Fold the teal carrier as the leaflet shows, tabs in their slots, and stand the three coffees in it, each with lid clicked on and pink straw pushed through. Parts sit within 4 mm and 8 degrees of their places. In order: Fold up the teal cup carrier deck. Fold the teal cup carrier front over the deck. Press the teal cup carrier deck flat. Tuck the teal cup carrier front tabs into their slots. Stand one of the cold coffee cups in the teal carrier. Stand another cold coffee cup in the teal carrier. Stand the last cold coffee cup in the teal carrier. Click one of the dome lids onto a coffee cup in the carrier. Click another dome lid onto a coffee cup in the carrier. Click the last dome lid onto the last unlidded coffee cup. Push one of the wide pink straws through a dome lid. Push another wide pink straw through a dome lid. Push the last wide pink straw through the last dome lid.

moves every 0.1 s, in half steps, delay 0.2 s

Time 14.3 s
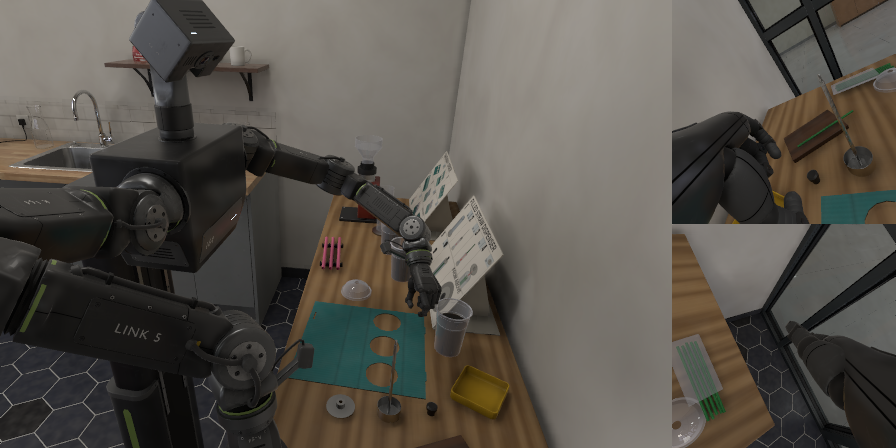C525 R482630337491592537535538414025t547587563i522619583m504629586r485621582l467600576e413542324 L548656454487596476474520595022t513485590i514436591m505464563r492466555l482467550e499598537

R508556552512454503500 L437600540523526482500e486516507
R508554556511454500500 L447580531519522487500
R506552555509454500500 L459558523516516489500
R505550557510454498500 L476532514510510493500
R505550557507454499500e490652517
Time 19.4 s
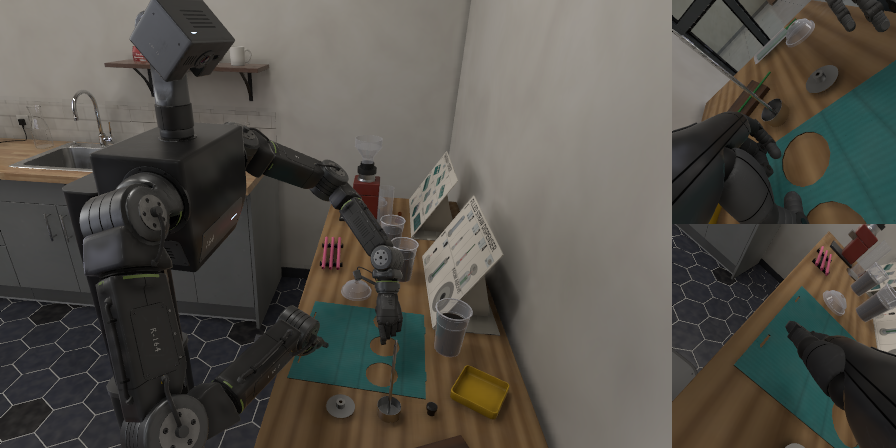C525 R483680435498600491517509598025t547587563i523621582m504629586r485621582l467601574e441630354 L532682465500600500500500600022t513485590i514436591m505464563r492466555l482467550e494603540

R502524505 L501524498
R507538510 L503540497
R510552513 L505552498
R513562515 L508560497
R512564516501500498500 L508560497
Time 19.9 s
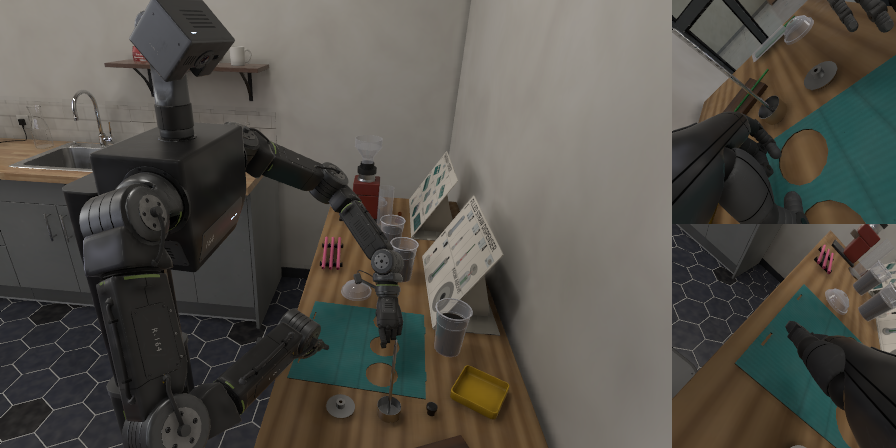C525 R484683435498600491517509598025t547587563i522619583m504629586r485621582l467602574e441631355 L533686465500600500500500600022t513485590i514436591m505464563r492466555l482467550e494605538

R510560513 L505556498
R507550510l500499500 L503546497500500500500
R502540505 L500534500
R501532503 L498524499
R498526499l499503496 L498516499
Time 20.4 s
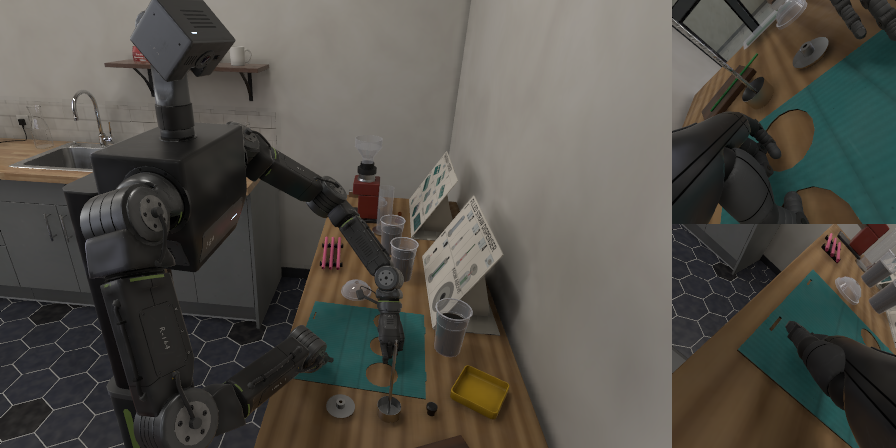C525 R487696438498600491517509598024t547587563i522619583m504629586r485621582l467601574e442634361 L535698464500600500500500600022t513485590i514436591m505464563r492466555l482467550e493613531

R498524499
R497524501 L498504499
R497524501 Lt501501500
R498522499i500501499
R498520499 Li500499501
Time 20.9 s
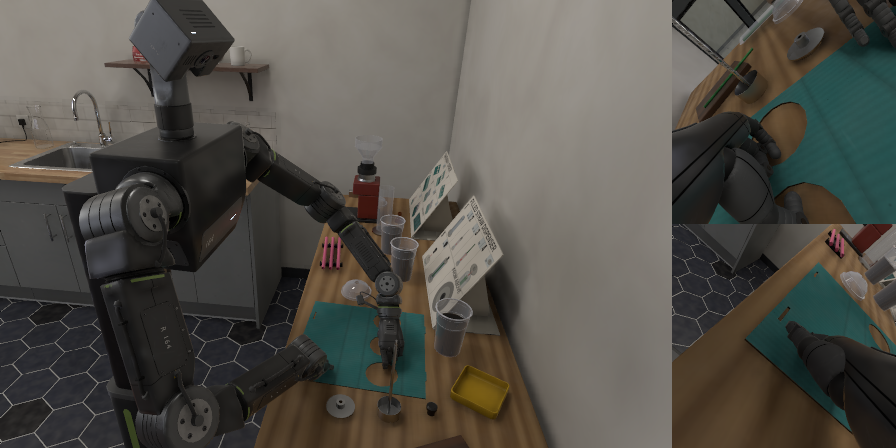C525 R487702439499600492517508598026t547587563i522620582m504632582r485622582l467601575e442635363 L535701464500600500500500600022t513485590i514436591m505464563r492466555l482467550e493615528

Ri500499500
Ri500497502m500494508
Rm499493509 Li499498502
Ri500496503m499492510 Lt500500501
Ri500496503m499492510
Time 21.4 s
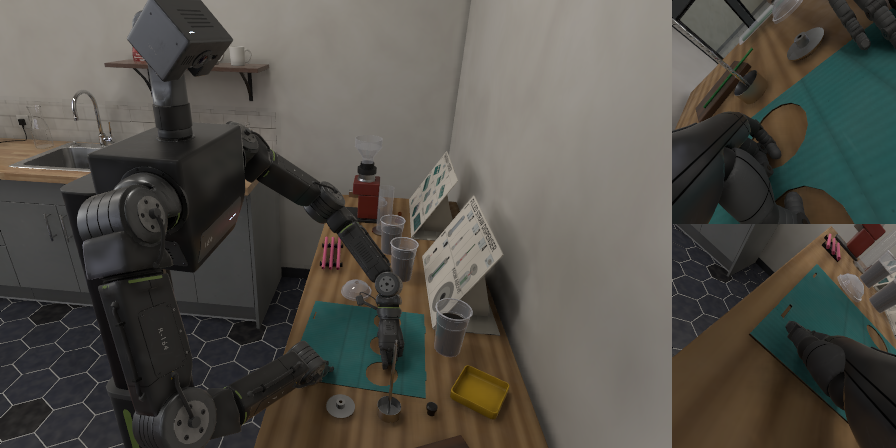C525 R487703439500600496517504598028t547587563i522622580m504634579r485623579l467601574e441635363 L535701464500600500500500600023t514485590i514437591m505464563r492466555l482467550e493615528

Ri501498500m499491510r501498503 Lt500498500i500501501
Ri500496503m499490511 Lt500495500i500505501
Ri500497501m499489512r501497504
Ri500499499m499490511 Lt500496500i500505500
Ri500498501 Li501505500
Rm499489512r500497504l500499500 Lt500499500i500505500
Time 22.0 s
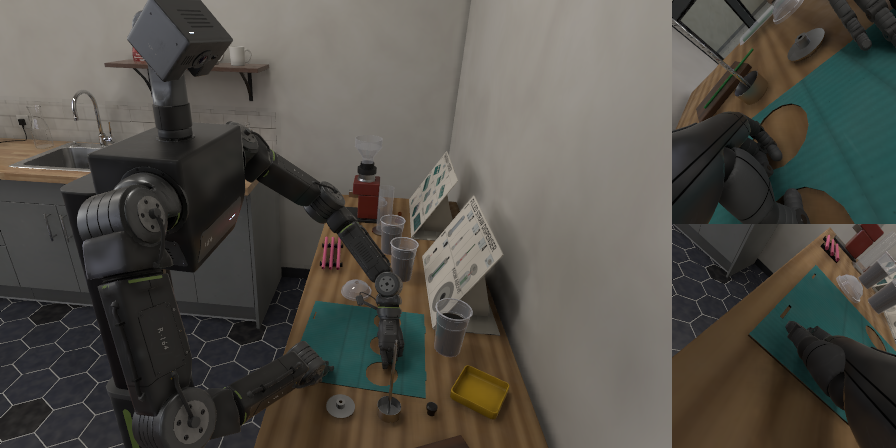C525 R487703439500600497517503598027t547587563i523621580m504633581r485623581l467602574e441635363 L535701464500600499500501600018t514482591i514440591m505464563r492466555l482467550e493616528

Ri500499502m499487514 Lt500503500i501505500
Ri500499502m499486514 Li500504501
Ri500499502m499486515r500495506l500503496 Li500504501
Ri500499502m499486515r500494506 Lt500497499i500502499
Ri500499502m499485515r500497503 Lt501486496i502511494m500500498r500500499l501500499
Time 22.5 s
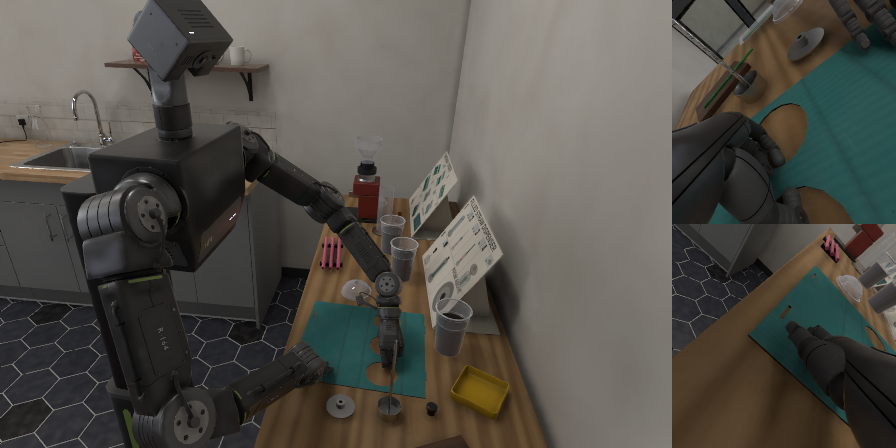C525 R487703439501600497517503598027t547587563i523620580m504632581r485623581l467599576e441635363 L535701464500600500500500600014t514482590i515446591m505464563r492466555l482467550e493616528

Ri500499502r501495505 Lt502478491i504518488m500500497r500500497l501500498
Rm499484515r500498502 Lt503475489i505522485
Rr500498502 Lt504475488i506524484m500500497l500500498
Ri500499502m499484515 Lt504475487m500500497r500500498l500500498
Li506524482r500500498
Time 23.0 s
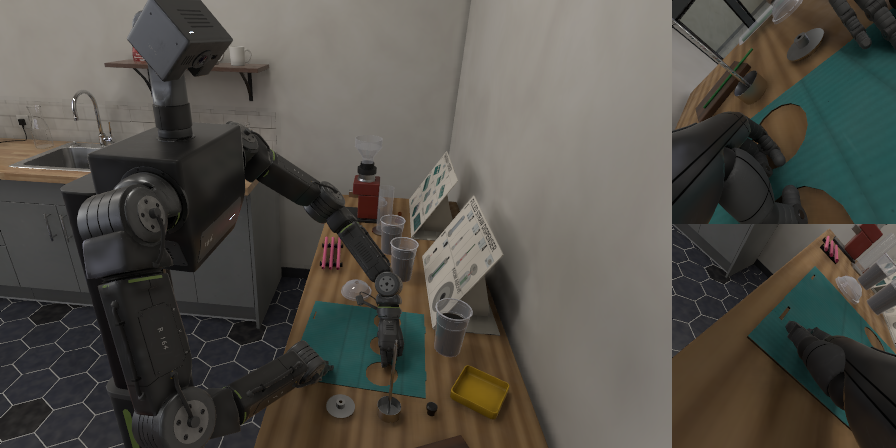C525 R487703439501600497517503598026t547587563i522620581m504631583r485621582l467601574e441635363 L535701464500600500500500600012t513479591i515446592m505464560r492466553l482467548e493615528

Lt504475486m500500497r500500498l501500498
Rm499484516r501498502
Ri501499501 Li506525482m500500497r500500498l500500498
Rm499483517
hold
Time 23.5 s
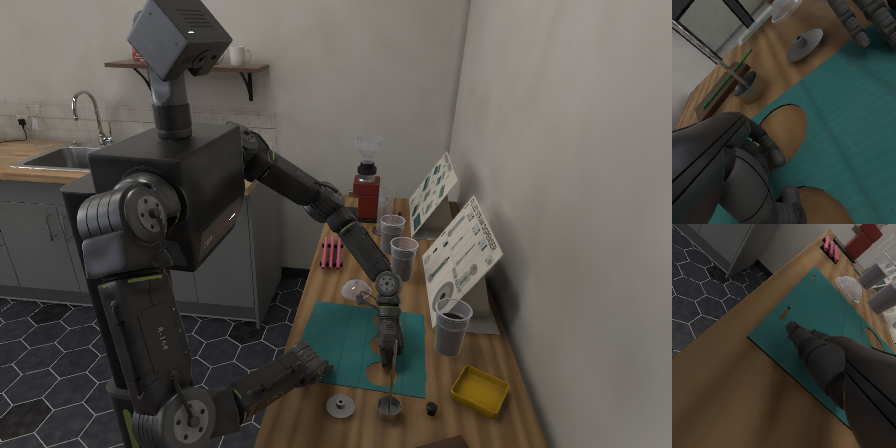C525 R487703439501600497517503599026t547587563i522620582m504631583r485621582l467601574e441635363 L534701464500600500500500600011t513478591i514446592m505464556r492466550l483467545e493615528

Rm499483516 L499502502499498497500m500499499r500499499l500499499
Rr500499501 L497494501499498493500
Ri500499500 L497484503498498484500e498482530
Rm499483516 L492468503496498474500e497470547
Rm499482517l500499500 L488454503494500464500i506525481m500499499r499499499l500499499
Ri499500500m499481517r500498502 L482446505492500459500
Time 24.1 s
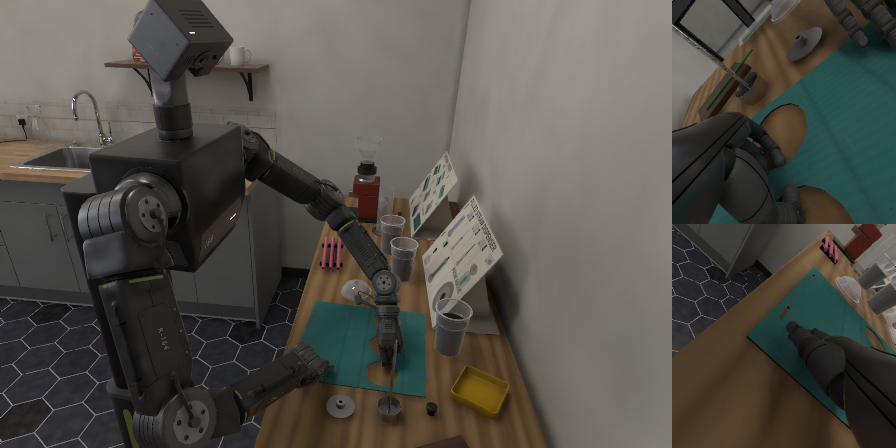C525 R487703439501600497517503599026t547587563i523620582m504631583r485621582l467602574e441635363 L534700464505600500500500600011t513478592i515445593m505463553r492465548l482466544e492614530

Ri500501500 L476444505491500457500
Ri500501500l499503496 L470446504488500458500
Ri500500501m499479518 L464448502488500458500
Rm498478518r500499502 L460450502491500457500t505475483r500499499
Rm498478518 L457452503491500457500
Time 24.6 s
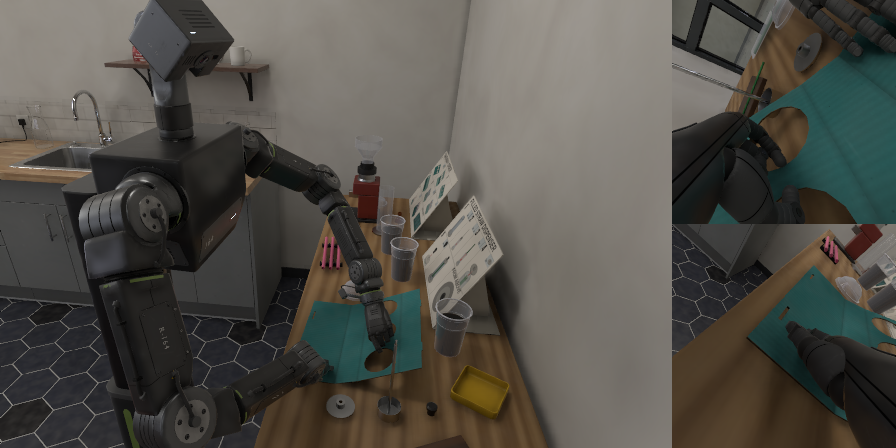C525 R487703440501600497517503599027t547587563i523621581m504631583r485621582l467600575e441635363 L532689465534594494501506600011t512478593i515447592m505462552r491465547l482465543e489607543

Rm498478518 L455456504492498455500
R496516494m498478518 L454462506492498455500
Rr500498501 L451466507492498455500t507475482i505523483
Rm498477518 L448472508492498455500
Rr500499500 L446476509492498455500
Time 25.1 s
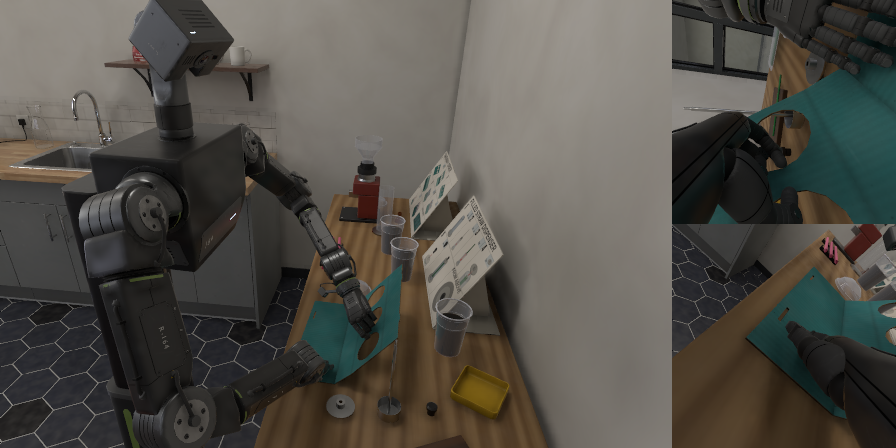C525 R487702440501600497517502599026t547587563i522621582m504630584r485621583l467601574e441635363 L524679466562577489504511599011t511478593i515448592m505462552r491464547l482465543e468616552

Rm498477519r500501500 L445482511493498456500
Rm498477519r500501500 L448486510494498460500
L461492509496498470500
Rr500500499 L482496505497498488500t507475481
L509502500501498507500
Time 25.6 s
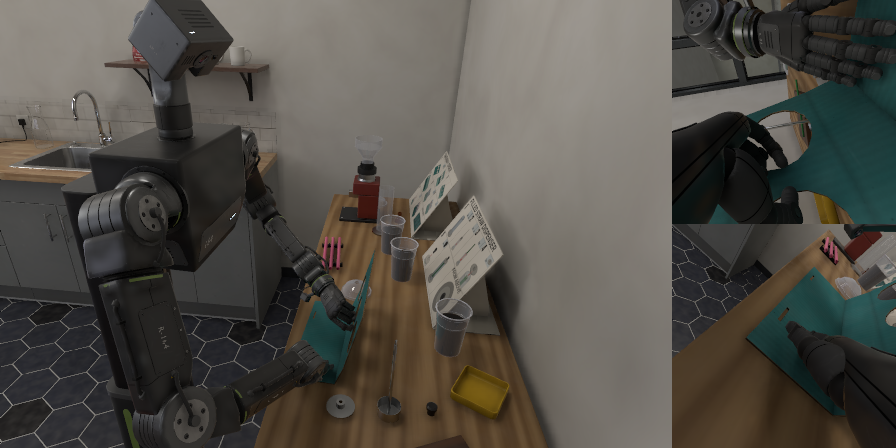C525 R487702440501600497517503599026t547587563i522621582m504630584r485622582l467601574e441635363 L514674468583554484509515598011t511478594i516448592m505462552r491464547l482465543e441625552

L532506492504498526500
Rm499476520 L545512492505498537500
Rl500499500 L550516491506498542500t508475480i504522484
Rm499475520 L544516493505498539500
L534512497504498530500
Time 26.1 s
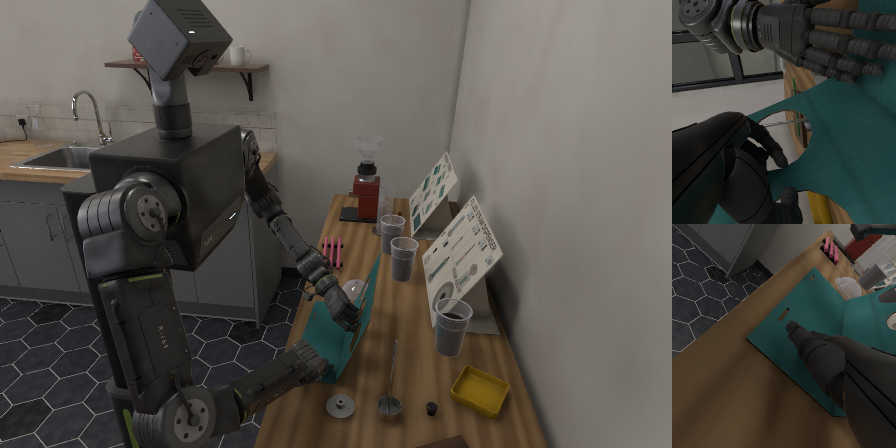C525 R487702440501600497517503599026t547587563i522621582m503630585r485622581l467602574e441635363 L518676467577562486507513599011t511478593i516448593m505462552r491464547l482465543e445624553

Rl499503496 L521508498502500521500
L511502500
hold
L502498501499498502500
hold
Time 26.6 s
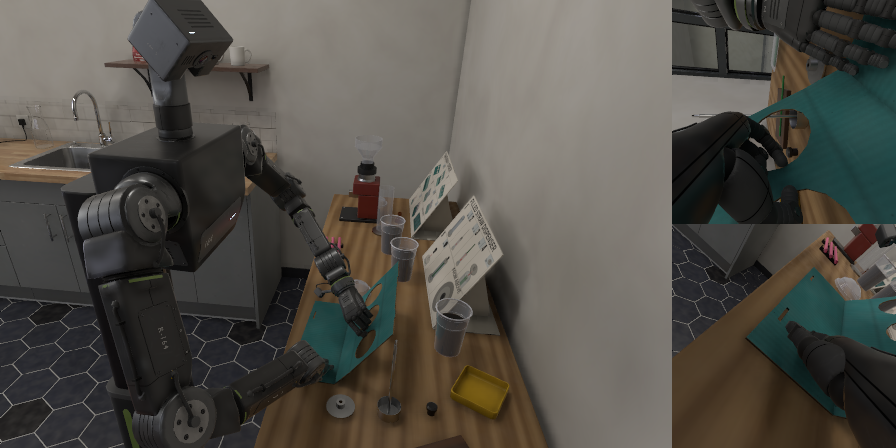C525 R487702440501600497517502599026t547587563i522621582m504630585r485622581l467601575e441635363 L523679466565575488505511599010t511477593i516447593m505462552r491464547l482465543e463618553

Rm499474520
Rl500502497 Lt508478484i503520487
Lt503491495i500508496
Lt500501500i500499500
Rm499474520
Lt500503500i500498500
Lt501503500i500496500m500501501r500501501l500500501
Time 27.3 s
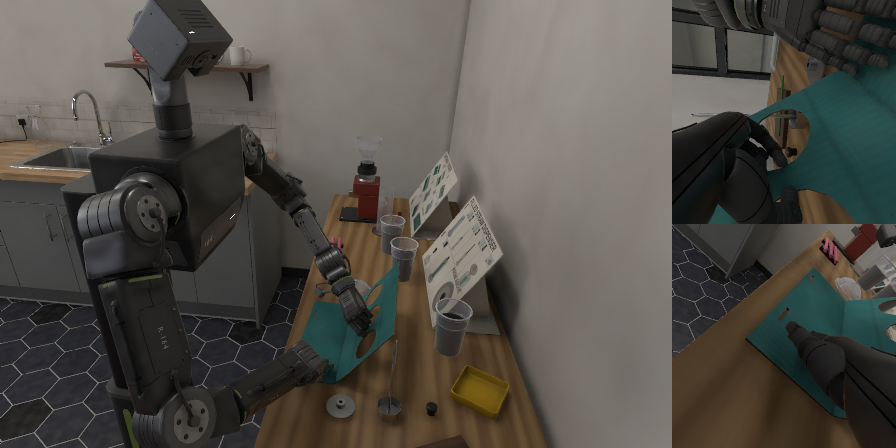C525 R487702440501600497517502599026t547587563i522621582m503629585r485622581l467601574e441635363 L523679466565575489505511599010t511477593i515447593m505462552r491464547l482465543e464618553

Lt501506498i498492499m500501505
Lt501509499i498488499m500502506r500502505l501502504
Lt500512500i497485501m500501506r500501504l501502505
Rm499474519 Lt500515507i498484508m500500505
Lt500511508i499490508r500500504
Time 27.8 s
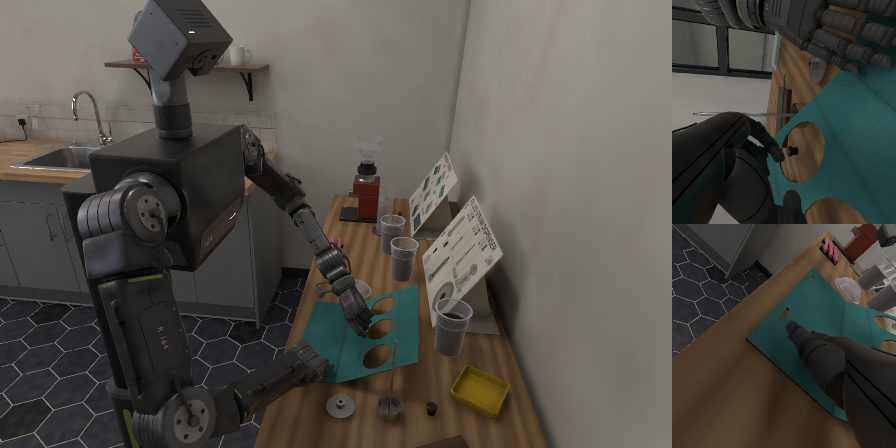C525 R487702440501600497517502599026t547587563i522621582m503629585r485622581l467601574e441635363 L523678466565575489504511599021t512484592i514439592m505463557r491465549l482465544e464618553

Lt501506506i500494506m500500502l500500501
Lt501502502m500500501r500501503l500500501
Rl500499500 Lt500501501m500500501r500500502l500500501
Rm500474520 Ll500500501
hold
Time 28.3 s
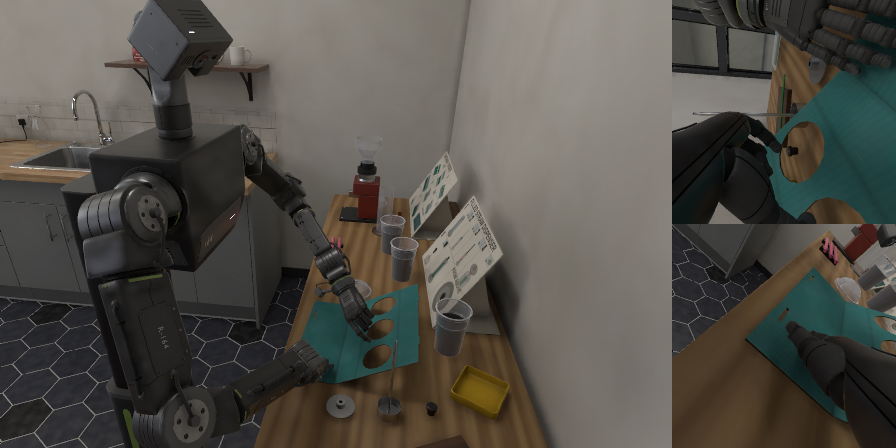C525 R487702440501600497517502599025t547587563i522621582m503629585r485622581l467602574e441635363 L523678466565575489504511599043t513499600i512422601m505464562r491466555l482467549e464618553

Rl499503496
L501498498499500502500l501500501
L502494495498498504500
L511484485497496512500
L519474476495494522500
Rm499474520 L529462465493492530500
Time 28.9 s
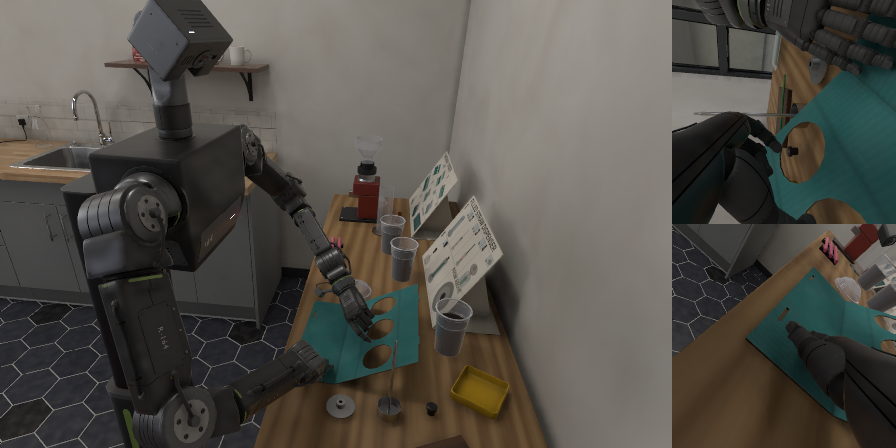C525 R487702440501600497517502599026t547587563i522621582m504629585r485622581l467601575e441635363 L524678466564576489504512599044t512499601i512422601m505463562r491466556l482467550e464618553

L534456458491490535500
L535452454491490540500
L535450454490490542500
L537452455490488542500
L540456459491488540500
